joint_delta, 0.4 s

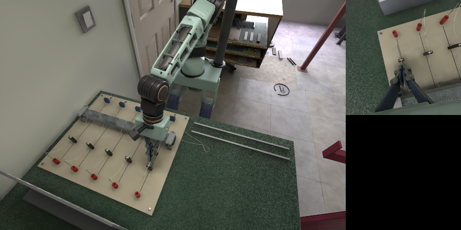R joints -28 34 -37 86 26 50 164, 651 22 56, 30 -1 -95, 1 -100 1, 0. Torso joints 236. Base. Camera 873 201 644, -58 -23 -78, -35 94 -2

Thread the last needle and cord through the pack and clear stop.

R509514503475502516503499 B500500500
